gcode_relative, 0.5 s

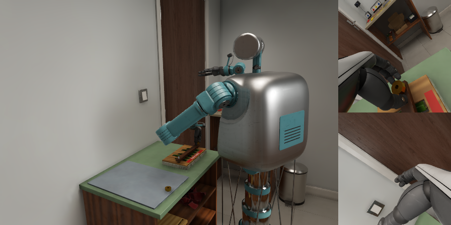R 463 -28 507, 37 93 -3, 90 -37 -23, 96, tips 15 -12 123, 21 106 124, 4 106 125. L 417 60 74, 0 0 -100, -61 79 0, 33, tips 15 -23 124, 24 -71 126, 7 -71 125. Base. Camera -719 957 615, 83 -51 -23, -53 -85 -4

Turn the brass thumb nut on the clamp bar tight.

T2 G91 G1 X0.4 Y0.3 Z0.9 A-0.3 B-0.2 C46.7 S33.1
